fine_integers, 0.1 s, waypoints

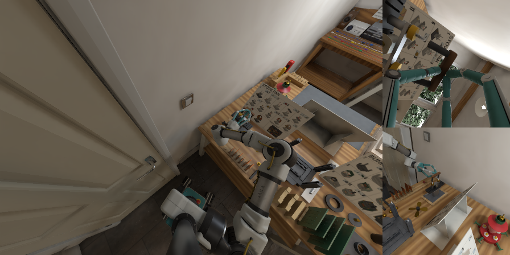R 761 -21 246, 97 -24 6, -5 3 100, 7, tips 0 -18 199, 4 4 198, -5 4 198. Base. Camera 106 30 996, 39 26 -88, 54 -84 0
76122,-2102,24644,12546,10041,10383,692,0,-1790,19867,409,382,19825,-488,365,19776,0,0,0

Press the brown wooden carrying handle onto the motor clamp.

75458,-1761,23906,10963,8662,10758,800,0,385,19121,-300,-1302,19188,207,-1421,19138,-98,2,0
